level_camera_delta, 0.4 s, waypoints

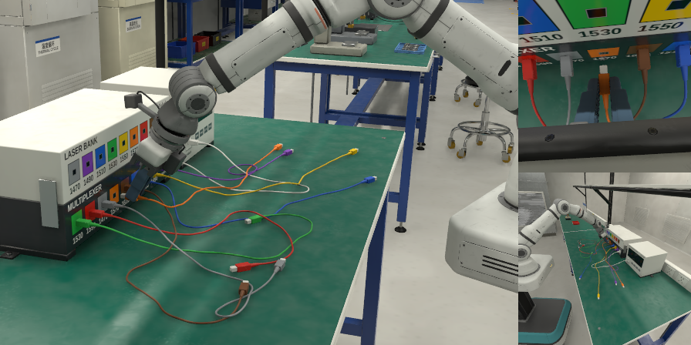R -212 452 1216, -48 87 14, 28 0 96, 11. Base. Camera 521, 1 32 95, 100 -3 0

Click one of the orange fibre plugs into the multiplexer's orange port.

R497503503500500500489
